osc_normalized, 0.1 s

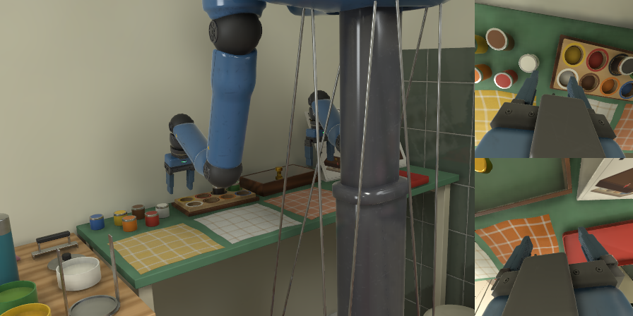R 472 -384 110, 1 0 -100, 0 -100 0, 94. L 568 154 94, 26 -2 -97, -4 -100 1, 60. Base. Camera -848 817 537, 82 -52 -22, -54 -84 -6

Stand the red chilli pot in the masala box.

[0.000, 0.000, 0.000, 0.000, 0.000, 0.000, -1.00, -0.033, 0.124, 0.000, 0.000, 0.000, 0.000, -0.28, 0.000, 0.000, 0.000]
